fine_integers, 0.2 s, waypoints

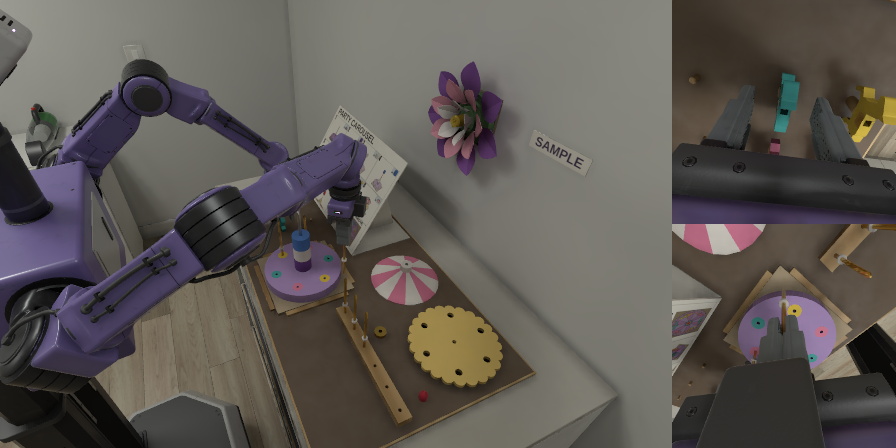R 593 -102 180, 0 -1 -100, -68 -73 1, 5. L 536 195 51, 0 0 -100, -100 8 0, 57. Camera 280 -686 755, 35 70 -63, 89 -45 -1
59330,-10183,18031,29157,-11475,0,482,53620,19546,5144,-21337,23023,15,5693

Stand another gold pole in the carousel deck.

59035,-3949,17414,29215,-11506,56,0,53606,19555,5149,-21341,23026,5,5693
